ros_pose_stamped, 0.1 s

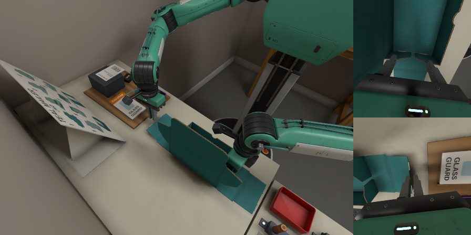R 625 -310 53, 1 11 -99, 8 -99 -11, 8. L 622 41 74, 1 -5 -100, -100 6 -1, 77. Base. Camera 956 38 626, -53 -36 -77, -63 78 6
right_pose: {position: {x: 0.6249, y: -0.3103, z: 0.0532}, orientation: {x: -0.998, y: -0.037, z: -0.005, w: 0.053}}
right_gripper: {position: 0.0080}
left_pose: {position: {x: 0.6223, y: 0.0408, z: 0.0738}, orientation: {x: 0.686, y: -0.727, z: 0.020, w: 0.014}}
left_gripper: {position: 0.0768}
base: {forward: 0.0000, left: 0.0000, turn_left: 0.000}

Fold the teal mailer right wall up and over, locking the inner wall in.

right_pose: {position: {x: 0.6254, y: -0.3235, z: 0.0297}, orientation: {x: -0.999, y: -0.037, z: -0.002, w: 0.023}}
right_gripper: {position: 0.0090}
left_pose: {position: {x: 0.6212, y: 0.0422, z: 0.0608}, orientation: {x: 0.686, y: -0.727, z: 0.014, w: 0.016}}
left_gripper: {position: 0.0778}
